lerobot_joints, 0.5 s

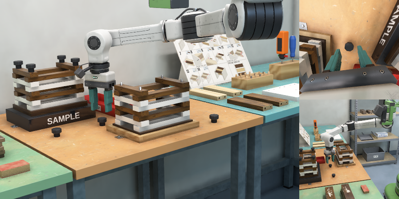R joints 20 82 -94 62 -96 83 -75, 910 147 864, 0 0 -100, 89 46 0, 48. Torso joints 387. Base. Camera -577 856 1280, 83 -50 -23, -52 -85 -3
{"j1.pos": 20.4, "j2.pos": 81.9, "j3.pos": -93.8, "j4.pos": 62.2, "j5.pos": -95.6, "j6.pos": 82.8, "j7.pos": -75.2, "grip.pos": 51, "t1.pos": 387.3, "forward.pos": 0.0, "left.pos": 0.0, "turn_left.pos": 0.0}

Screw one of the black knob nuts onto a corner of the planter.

{"j1.pos": 19.9, "j2.pos": 80.1, "j3.pos": -94.9, "j4.pos": 60.7, "j5.pos": -96.5, "j6.pos": 80.9, "j7.pos": -77.1, "grip.pos": 51, "t1.pos": 387.3, "forward.pos": 0.0, "left.pos": 0.0, "turn_left.pos": 0.0}
